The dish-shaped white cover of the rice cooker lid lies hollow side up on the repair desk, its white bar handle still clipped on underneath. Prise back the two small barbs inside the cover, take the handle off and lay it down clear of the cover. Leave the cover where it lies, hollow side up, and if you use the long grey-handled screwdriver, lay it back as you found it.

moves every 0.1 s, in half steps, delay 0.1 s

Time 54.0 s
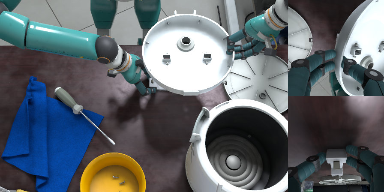C564 R515749388557582500500500600033t500475645i512525646m488525646e409685400 L568705388458591499409458498001t500510645i512492646m488491646e623663456

Ri500495500
Ri500495500m500501500
Rt500503499i500497499m500498499
Rt500512497i500492497m500491498
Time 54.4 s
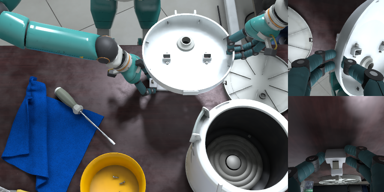C564 R514749388557582500500500600033t500474645i512523647m488525646e409685400 L568705388458591499409458498001t500510645i512492646m488491646e623663456

Rt500520493i500486495m500486496
Rt500520493i500484495m500485496
R500500500t500520493i500483495m500485496
R492494502
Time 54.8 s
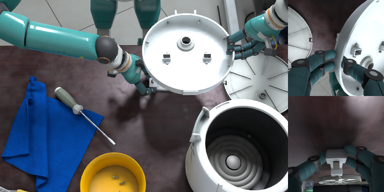C564 R514749388557582500500500600028t500477645i512522646m488522646e409685400 L568705388458591499409458498001t500510645i512492646m488491646e623663456

R482484505t500517494i500485495m500487496
R471474509t500513495i500488496m500490497
R466470509t500513496
R476480506
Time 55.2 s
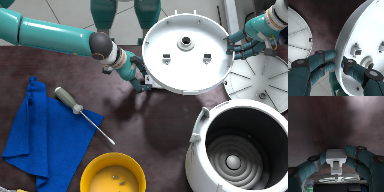C564 R509745390557582500500500600029t500477645i512522646m488522646e403682403 L568705388458591499409458498001t500510645i512492646m488491646e623663456

hold
R500500500
hold
R494500501
R460498511
